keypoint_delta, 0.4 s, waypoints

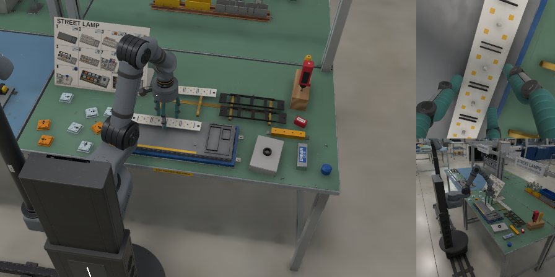R -122 1386 1292, -1 100 0, -79 0 62, 70. Base. Camera 1453, 3 76 65, 100 -3 0

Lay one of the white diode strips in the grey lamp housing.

R500505499495501509506500499
